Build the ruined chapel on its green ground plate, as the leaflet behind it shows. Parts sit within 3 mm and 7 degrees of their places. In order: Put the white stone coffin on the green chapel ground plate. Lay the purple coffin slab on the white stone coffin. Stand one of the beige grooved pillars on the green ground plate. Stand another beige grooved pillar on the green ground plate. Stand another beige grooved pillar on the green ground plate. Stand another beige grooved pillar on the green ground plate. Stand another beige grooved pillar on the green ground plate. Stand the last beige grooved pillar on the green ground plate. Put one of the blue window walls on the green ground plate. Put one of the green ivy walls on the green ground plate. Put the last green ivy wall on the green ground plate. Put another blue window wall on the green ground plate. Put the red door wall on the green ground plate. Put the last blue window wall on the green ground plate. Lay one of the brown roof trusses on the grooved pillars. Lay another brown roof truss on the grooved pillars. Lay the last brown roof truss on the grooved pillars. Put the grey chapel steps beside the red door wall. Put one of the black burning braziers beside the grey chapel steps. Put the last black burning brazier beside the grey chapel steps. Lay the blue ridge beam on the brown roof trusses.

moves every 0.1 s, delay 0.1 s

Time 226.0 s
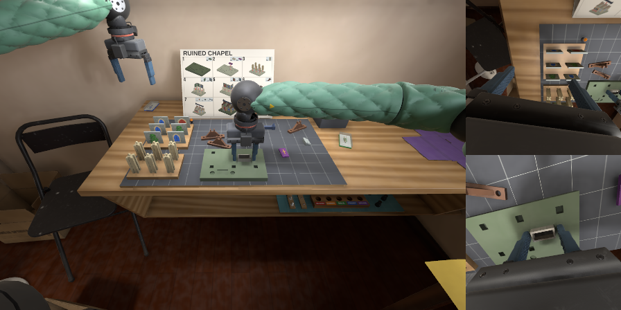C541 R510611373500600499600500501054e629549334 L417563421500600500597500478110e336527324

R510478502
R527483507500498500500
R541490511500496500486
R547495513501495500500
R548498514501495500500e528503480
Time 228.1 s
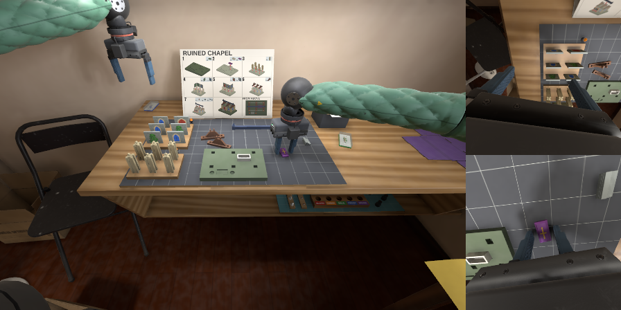C541 R546613384500600500599500514040e653551316 L416563421500600500597500478110e336527324

hold
R500499499
R500499499500500500460
hold
hold
hold
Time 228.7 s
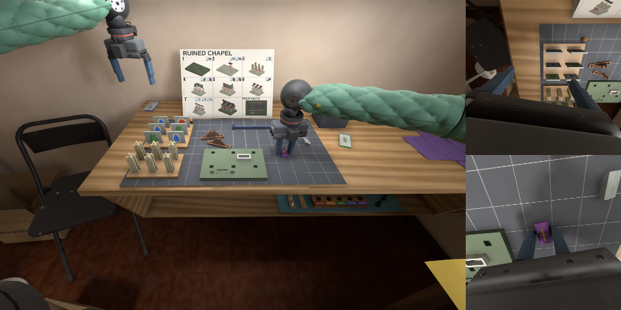C541 R546614384500600500599500514023e653552317 L416563421500600500597500478110e336527324

hold
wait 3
R499490498500503501500
R496483498500506501500
R493482497500512500500e493490506
R490486496500517500500e489492509
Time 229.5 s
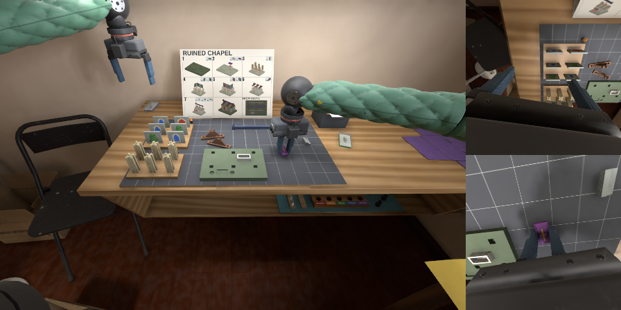C541 R545611384500600500600500509023e652551316 L416563421500600500597500478110e336527324

R488489495500520500500
R487491495500520500500
R487492495500520500500
R487494494500519500500
R486495494501520500500
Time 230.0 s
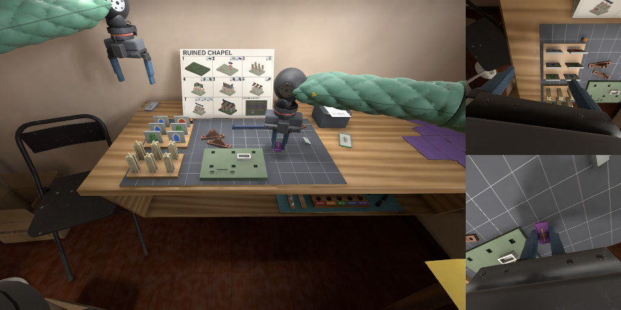C541 R539606382500600500597500476023e649546320 L416563421500600500597500478110e336527324

R486495494501520500500
R485495494500520501500
R485496494500520501500
R485497494500520500500e487497510
R485497494500520500500
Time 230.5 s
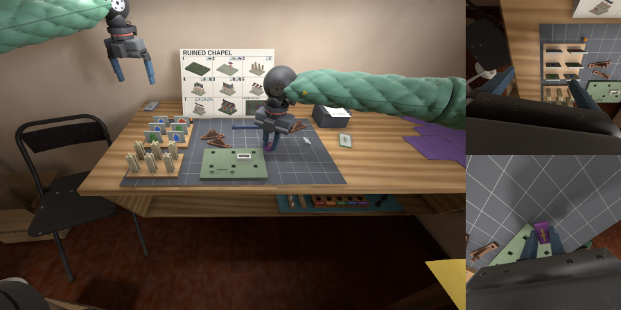C541 R531604379500600500582500443023e644545323 L417563421500600500597500478110e336527324

R485497494500520500500
R486497494500520500500
R486496495500520500500
R485496494500520501500
R485497494501519501500
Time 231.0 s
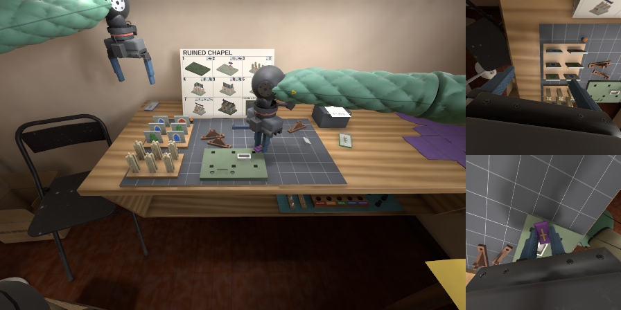C541 R523603377501600500555500417023e639543327 L417563421500600500597500478110e336527324

R486498494501519500500
R486498494500520500500
R485498495500520500500e484498510
R486499495500519500500e486499509
R486500494500518500500e486501509
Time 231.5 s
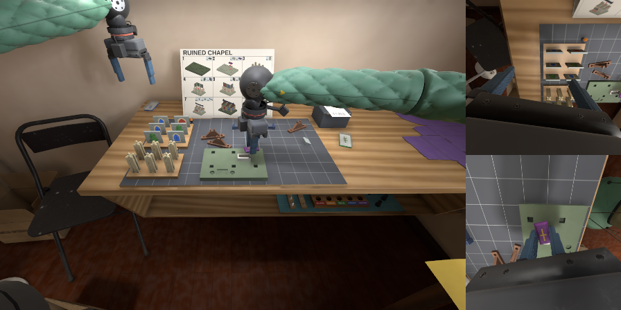C541 R515602375500600500522500402023e633541331 L417563421500600500597500478110e336527324

R489504495500514501500e489503507
R494506497500508501500e493507505
R498505498
R500501498500501500500
hold
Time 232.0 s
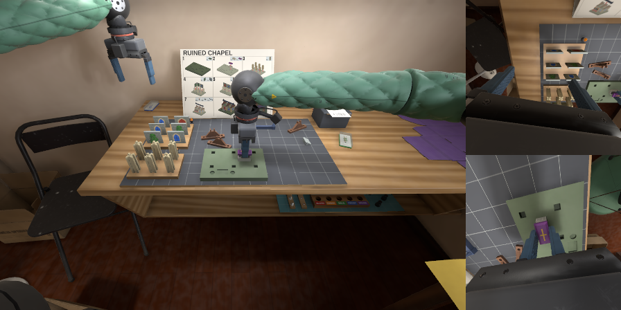C541 R510605373500600500501500400023e630542333 L417563421500600500597500478110e337527324

hold
hold
R500500500
R500501500
R500503499
R501504499
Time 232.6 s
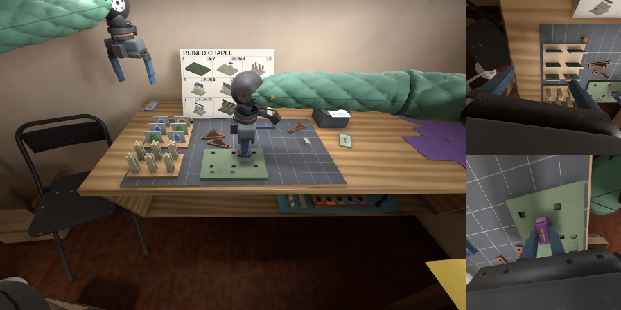C541 R510605373500600500501500400023e629542333 L417563421500600500597500478110e336527324

R501505499
R501505499
hold
hold
hold
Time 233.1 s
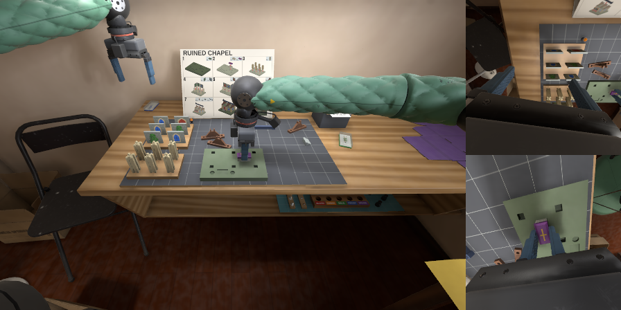C541 R510608373500600500501500400023e629544334 L417563421500600500597500478110e336527324

hold
R500499498501500499511
hold
R501499499500500500500
R501499499
R502497499 L502499497500500500460
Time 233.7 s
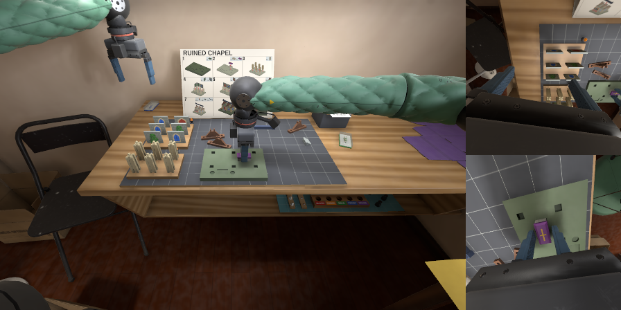C541 R510608373501600500501500400034e629543334 L417563421500600500597500478110e336527324

R506488499 L508503489500499500460
R514478499 L514508480500497500460
R530473499 L522513470500496500500
R544474499 L528516463500495500460
R553475499e537492472 L532519458500494500466e498504499
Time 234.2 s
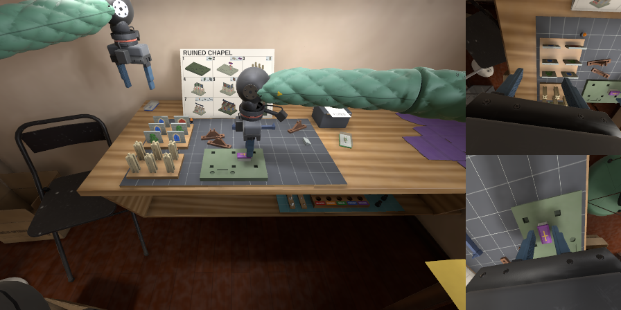C541 R516602373501600500501500400034e634540330 L422567413500600500598500481070e335528323

R554477499e536493471 L532519458500494500500e499503500
R553478500e533495471 L530520459500495500500e501504503
R554478500e533497470 L530522459500494500500e502504504
R554478500e531497469 L531521459500494500500e504501506
R554477500e529497469 L531520459499494499500e506500508
